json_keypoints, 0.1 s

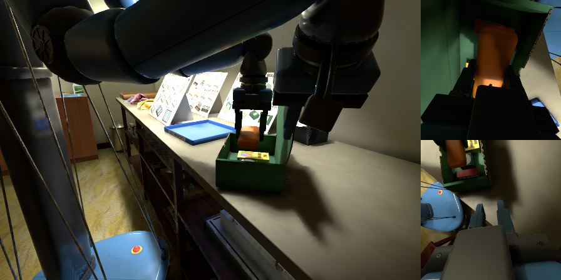R 584 -296 189, 12 60 -79, 98 -20 0, 24. L 546 -66 108, -1 1 -100, -98 20 1, 51. Base. Camera 457 -604 272, -3 95 -32, 100 3 0
{"right": {"points": [569.0, -368.6, 283.3, 562.2, -291.8, 188.8, 605.3, -300.5, 188.8]}, "left": {"points": [546.9, -66.5, 227.8, 511.4, -58.5, 108.0, 581.1, -72.6, 107.5]}, "base": [0.0, 0.0, 0.000]}

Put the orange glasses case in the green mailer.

{"right": {"points": [568.3, -367.8, 284.2, 561.5, -291.0, 189.7, 604.6, -299.7, 189.7]}, "left": {"points": [546.4, -64.6, 228.5, 515.8, -58.0, 108.7, 575.9, -70.1, 108.3]}}
